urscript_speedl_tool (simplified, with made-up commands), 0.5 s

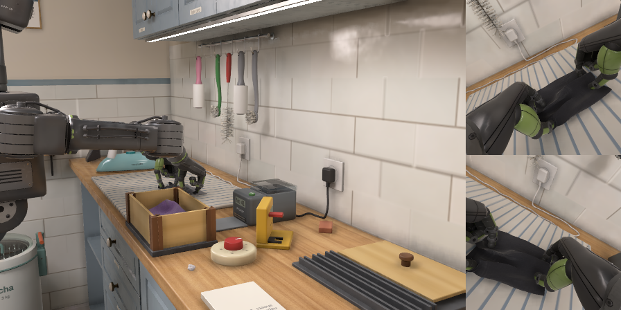R -146 376 1487, -13 97 21, 87 1 49, 14, tips 15 28 124, 15 70 125, 6 44 70, -10 41 62, -22 39 56. L -231 377 1584, 10 97 -22, -87 -2 -49, 20, tips 16 -22 125, 15 -70 125, 7 -43 71, -9 -41 63, -21 -40 57. Base. Camera 406, 0 17 99, 100 1 0

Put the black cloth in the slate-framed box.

right: speedl(in_tool([0.000, -0.001, -0.001, -0.01, 0.00, 0.00]), a=5)
right: rq_move(82)
right: set_thumb([0.001, -0.074, -0.001])
right: set_index([0.001, 0.067, -0.002])
right: set_middle([0.000, -0.001, 0.005])
right: set_ring([0.000, 0.000, 0.005])
right: set_little([0.000, -0.001, 0.006])
left: speedl(in_tool([0.000, 0.001, -0.001, 0.00, 0.00, 0.00]), a=5)
left: rq_move(79)
left: set_thumb([0.001, 0.071, -0.001])
left: set_index([0.001, -0.064, -0.002])
left: set_middle([0.000, 0.001, 0.003])
left: set_ring([0.000, 0.000, 0.004])
left: set_little([-0.001, 0.002, 0.006])
set_base([0.000, 0.000, 0.000])
